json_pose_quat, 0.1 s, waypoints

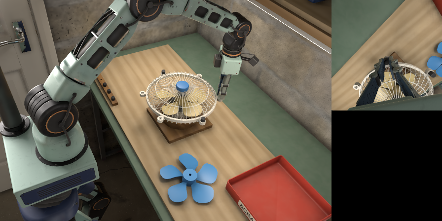R 627 26 167, 0 0 -100, -46 -89 0, 14. Base. Camera 6 -619 913, 36 61 -70, 88 -47 5
{"arm": {"position": [0.627, 0.026, 0.167], "rotation": [0.001, -0.971, 0.239, 0.000], "gripper": 0.014}, "base": [0.000, 0.000, 0.000]}

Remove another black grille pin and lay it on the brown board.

{"arm": {"position": [0.627, 0.026, 0.181], "rotation": [0.003, -0.954, 0.301, 0.001], "gripper": 0.000}, "base": [0.000, 0.001, 0.000]}
